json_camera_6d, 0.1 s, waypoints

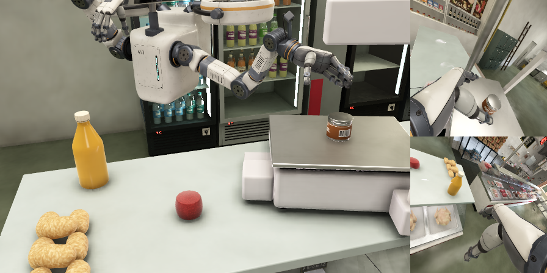R -311 -351 1320, 4 90 44, -53 39 -75, 96, tips 15 -12 123, 21 106 124, 4 106 125, -13 107 122, -28 104 102. L 335 -155 1036, 9 80 -59, -100 8 -4, 96, tips 15 12 123, 21 -102 126, 4 -106 125, -13 -107 122, -28 -101 104. Camera 603, -4 -90 -44
{"right": {"position": [-0.311, -0.351, 1.320], "rotation": [0.848, 0.205, -0.489, -0.529, 0.390, -0.754], "gripper": 0.096, "thumb": [0.015, -0.012, 0.123], "index": [0.021, 0.106, 0.124], "middle": [0.004, 0.106, 0.125], "ring": [-0.013, 0.107, 0.122], "little": [-0.028, 0.104, 0.102]}, "left": {"position": [0.335, -0.155, 1.036], "rotation": [-0.013, -0.591, -0.807, -0.996, 0.076, -0.040], "gripper": 0.096, "thumb": [0.015, 0.012, 0.123], "index": [0.021, -0.102, 0.126], "middle": [0.004, -0.106, 0.125], "ring": [-0.013, -0.107, 0.122], "little": [-0.028, -0.101, 0.104]}}

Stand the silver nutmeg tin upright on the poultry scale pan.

{"done": true}
